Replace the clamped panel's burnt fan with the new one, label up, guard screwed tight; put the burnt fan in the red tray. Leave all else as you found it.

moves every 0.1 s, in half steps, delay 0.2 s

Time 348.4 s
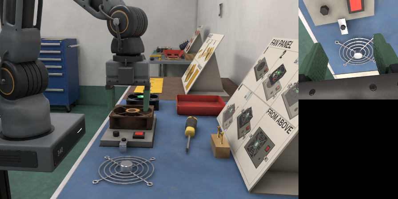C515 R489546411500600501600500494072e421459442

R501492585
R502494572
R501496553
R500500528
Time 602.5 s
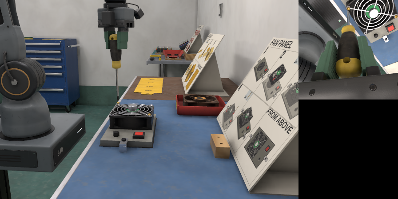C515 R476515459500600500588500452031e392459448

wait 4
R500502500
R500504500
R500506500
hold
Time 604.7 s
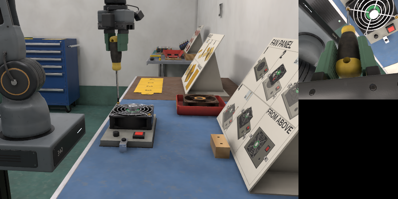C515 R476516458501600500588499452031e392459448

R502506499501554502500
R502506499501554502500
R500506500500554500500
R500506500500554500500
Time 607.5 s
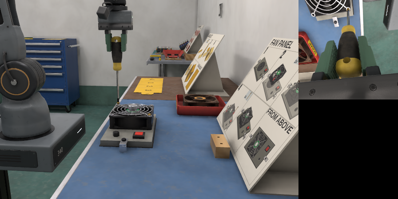C515 R476517458501600500400501507031e392459448

R500508500500554500500
R502502499501542502500
R502498499501516502500
R499496498500498500500
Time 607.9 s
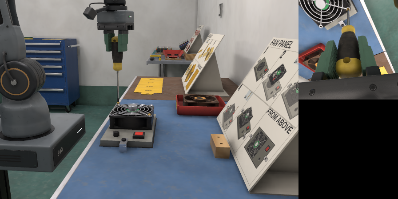C515 R476517458501600500411500545031e392459448

R500496500500492500500
R501498502498492501500
R501498502
R498496501
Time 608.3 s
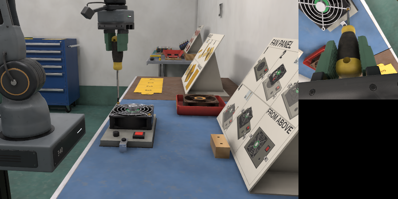C515 R476516458500600500413500549031e392459448

R500494500
hold
R500498500
hold
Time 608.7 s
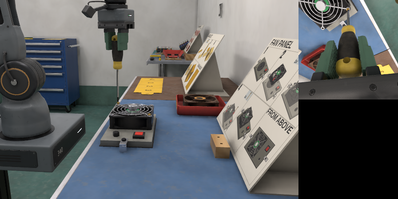C515 R476515458500600499412500547031e392459448

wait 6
R500500500500480500500
R500500500500446500500
R500500500500424500500
R498498501500416500500
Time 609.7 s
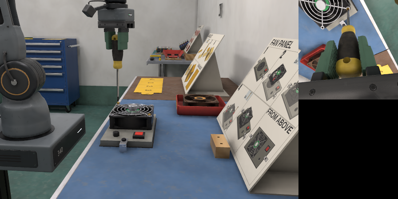C515 R476515458500600499410500543031e392459448

R498498501500414500500
R500500500500414500500
R500500500500414500500
R499500498500414500500
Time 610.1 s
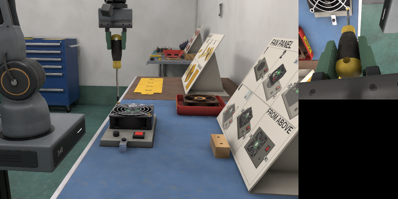C515 R476515458500600499401500484031e392459448

R499498498500414500500
R502500499500414500500
R502500499500414500500
R499500498500414500500
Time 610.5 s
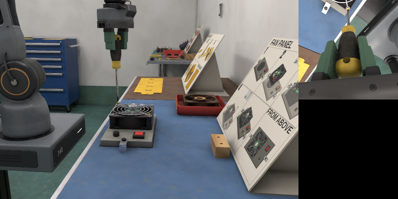C515 R476515458501600500431500428031e392459448

R499498498500416500500
R501500502498414501500
R501500502498414501500
R500500500500414500500
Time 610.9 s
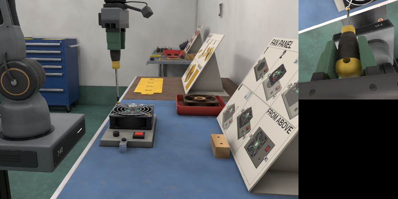C515 R476515458501600500487500401031e392459448

R500498500500414500500
R499500498500414500500
R499500498500414500500
R499500498500414500500
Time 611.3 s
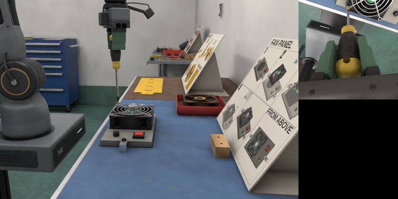C515 R476515458501600500549500413031e392459448

R500500500500434500500
R500500500500468500500
hold
hold
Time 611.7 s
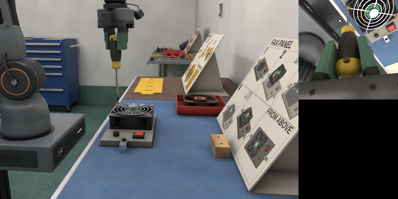C515 R476515458500600500589500455031e392459448

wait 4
R503498501
hold
hold
hold
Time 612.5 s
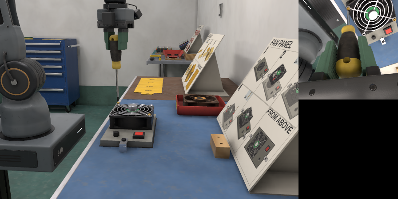C515 R476515458501600500591500458031e392459448

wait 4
R500502500
hold
R500504500
R500504500
R499504498
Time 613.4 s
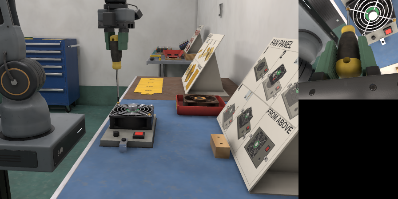C515 R476515458501600500591500458031e392459448

R499504498
R500504500
R500506500
hold
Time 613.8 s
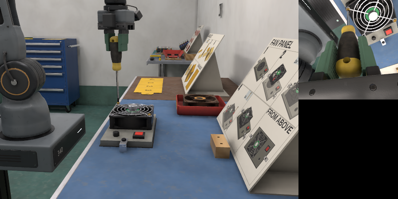C515 R476516458501600501591500458031e392459448

R500504500
hold
hold
R500504500
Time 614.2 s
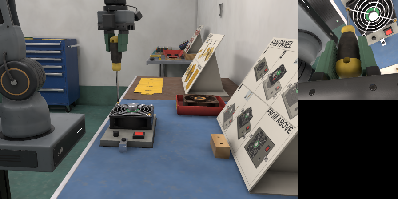C515 R476517458501600500591500458031e392459448

R500506500
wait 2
R500508500500510500500
R500508500500532500500
R500506500500548500500
R502506499501554502500
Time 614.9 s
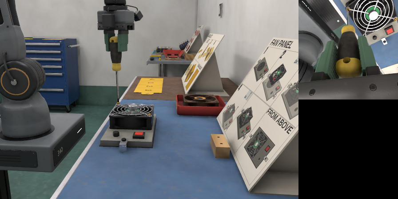C515 R476517458501600500588499453031e392459448

R502508499501556502500
R500508500500556500500
R501506502498554501500
R500506500500554500500
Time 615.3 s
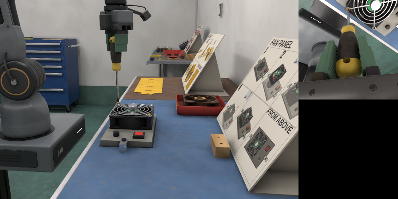C515 R477517458500600501563500422031e393459448

R500506500500554500500
R500508500500554500500
R500508500500554500500
R500506500500554500500
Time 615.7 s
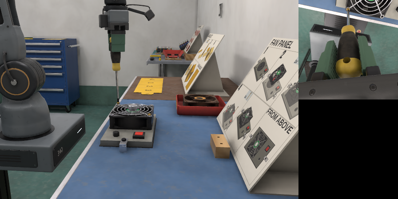C515 R476517458501600500528500404031e392459448

R500506500500556500500
R500508500500556500500
R500508500500556500500
R500506500500554500500
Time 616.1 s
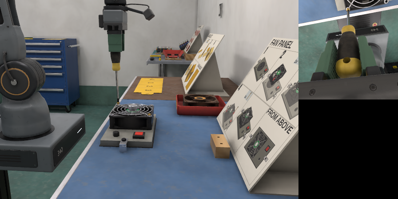C515 R476517458501600500488500401031e392459448

R502506499501554502500
R502508499501554502500
R500508500500554500500
R500506500500554500500
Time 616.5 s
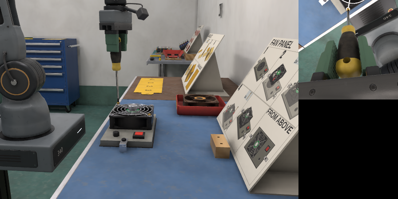C515 R476517458500600500450500413031e392459448

R500506500500554500500
R500508500500554500500
R500508500500554500500
R500506500500554500500
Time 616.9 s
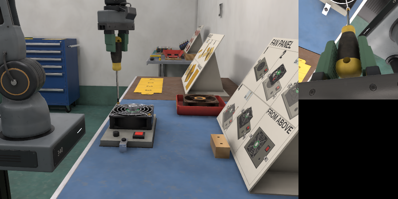C515 R476517458500600500421500439031e392459448

R500506500500556500500
R500508500500556500500
R500508500500554500500
R500508500500554500500
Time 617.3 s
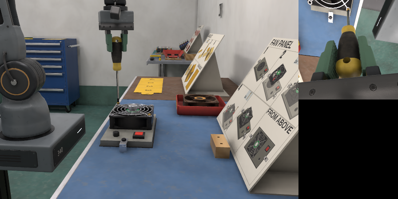C515 R476517458501600500403501475031e392459448

R500506500500554500500
R502506499501554502500
R502508499501556502500
R500508500500556500500
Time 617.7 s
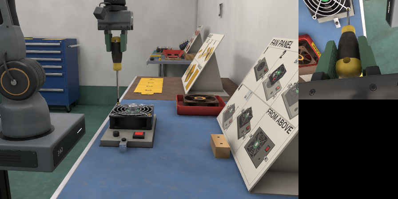C515 R476517458501600500401501515031e392459448

R499502498500540500500
R501496502498514501500
R501496502498496501500
R499498498500492500500
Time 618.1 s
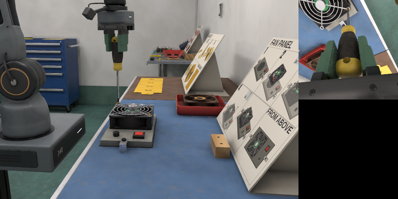C515 R476517458500600500411500546031e392459448

R500498500500494500500
R501496502
R501496502
R500494500
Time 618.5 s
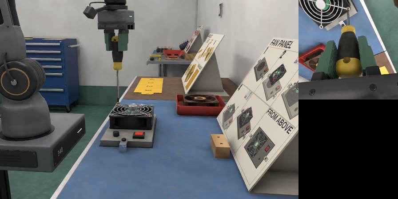C515 R476516458500600499409500542031e392459448

hold
hold
hold
hold
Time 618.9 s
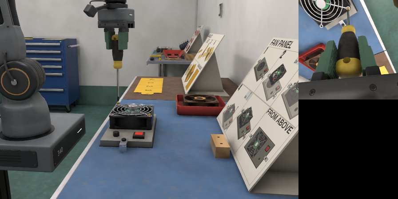C515 R476515458500600499409500542031e392459448

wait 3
R499500498500480500500
R499500498500446500500
R498498501500424500500
R498498501500416500500
R500500500500414500500
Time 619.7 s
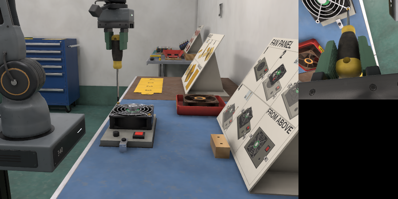C515 R476515458500600499401500517031e392459448

R500500500500414500500
R504500499501416502500
R499500498500414500500
R501500497500414500500
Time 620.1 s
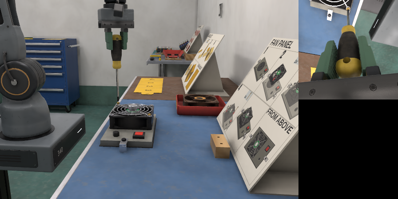C515 R476515458500600500411500455031e392459448

R499498498500414500500
R500500500500414500500
R500500500500414500500
R500500500500414500500
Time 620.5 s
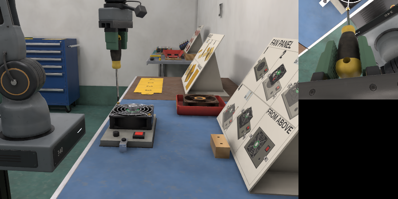C515 R476515458500600500456500410031e392459448

R501500502498414501500
R501498502498416501500
R500498500500416500500
R500500500500414500500
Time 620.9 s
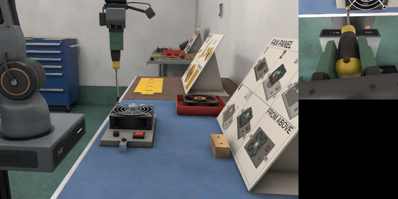C515 R476515458500600500518499402031e392459448

R500500500500412500500
R500500500500412500500
R500500500500414500500
R500500500500434500500
